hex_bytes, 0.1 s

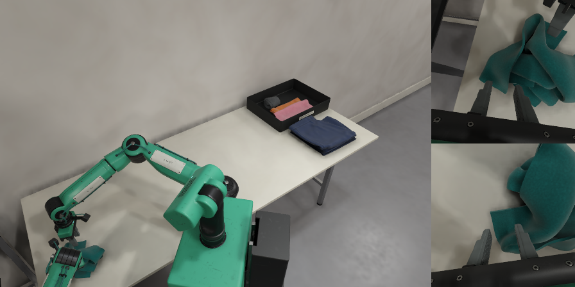R -632 1128 711, 1 100 -1, 21 -1 -98, 38. L -609 1106 552, -43 87 23, 77 23 60, 35. Base. Camera 2039, -2 65 76, 100 3 0

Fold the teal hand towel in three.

8197FF81A800800800AF57F780B80D872844829AE9800800800
